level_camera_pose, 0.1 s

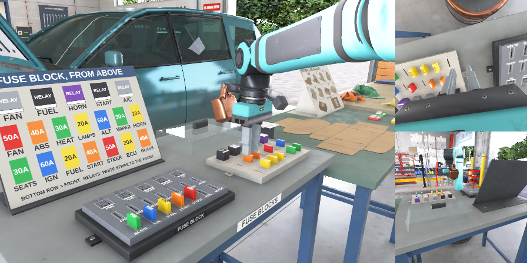R 137 263 744, -1 100 0, -68 -1 -73, 24. Camera 354, 0 28 96, 100 -1 0
R534566436499600500432499427024

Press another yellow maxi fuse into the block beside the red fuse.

R545568447500600500432500427024
